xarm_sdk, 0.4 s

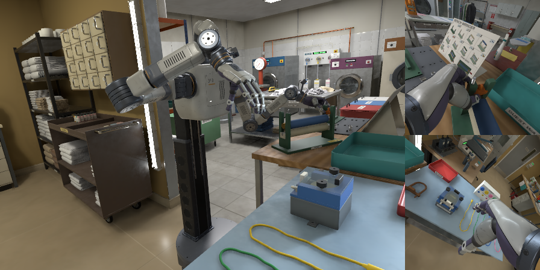R 517 -340 325, 0 0 -100, 100 0 0, 96, tips 15 -12 123, 21 106 124, 4 106 125, -13 107 122, -28 104 102. L 509 480 171, 70 -32 -64, -46 -88 -7, 11, tips 16 -28 124, 15 -62 125, 7 -45 62, -10 -43 56, -22 -42 51. Base. Camera 931 -957 444, -67 69 -26, 73 68 -8
right.set_servo_cartesian([517.3, -340.1, 324.7, 180.0, 0.0, 90.0])
right.set_gripper_position(850)
right.move_thumb(15.0, -12.0, 123.1)
right.move_index(21.1, 105.6, 124.2)
right.move_middle(4.0, 106.3, 125.3)
right.move_ring(-12.5, 106.7, 121.6)
right.move_little(-28.1, 104.4, 102.2)
left.set_servo_cartesian([509.0, 479.6, 170.6, -173.8, -49.6, -32.4])
left.set_gripper_position(96)
left.move_thumb(15.7, -27.9, 123.9)
left.move_index(15.3, -62.5, 125.1)
left.move_middle(6.6, -44.9, 62.5)
left.move_ring(-10.1, -43.1, 55.8)
left.move_little(-22.0, -41.7, 50.8)
base.move(0.0, 0.0, 0.0)

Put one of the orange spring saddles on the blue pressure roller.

right.set_servo_cartesian([517.6, -339.7, 324.6, 180.0, 0.0, 90.0])
right.move_thumb(14.9, -12.0, 123.1)
left.set_servo_cartesian([509.4, 480.4, 165.2, -180.1, -49.8, -27.3])
left.set_gripper_position(0)
left.move_thumb(17.9, -49.0, 116.9)
left.move_index(18.1, -43.7, 118.2)
left.move_middle(6.6, -44.9, 62.4)
left.move_ring(-10.4, -42.4, 56.2)
left.move_little(-21.5, -41.7, 51.0)
base.move(0.0, 0.2, 0.0)
